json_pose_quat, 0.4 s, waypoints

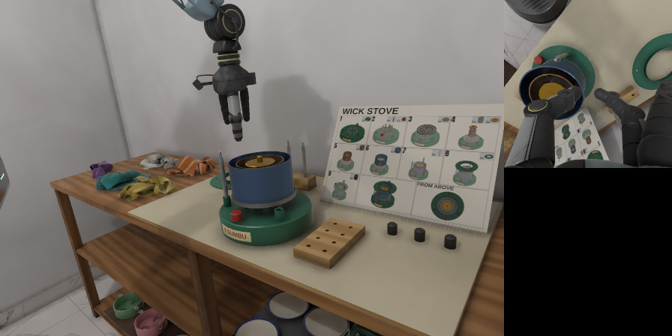R 721 131 262, 1 3 -100, 49 87 3, 22, tips 0 -24 176, 30 123 159, 0 22 178, -30 124 157. Camera 293 -674 419, 47 83 -28, 85 -52 -12
{"arm": {"position": [0.721, 0.131, 0.262], "rotation": [0.001, 0.251, 0.968, 0.016], "gripper": 0.022, "thumb": [0.000, -0.024, 0.176], "index": [0.030, 0.123, 0.159], "middle": [0.000, 0.022, 0.178], "ring": [-0.030, 0.124, 0.157]}}

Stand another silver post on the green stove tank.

{"arm": {"position": [0.866, 0.184, 0.240], "rotation": [0.001, 0.137, 0.990, 0.010], "index": [0.030, 0.125, 0.157]}}
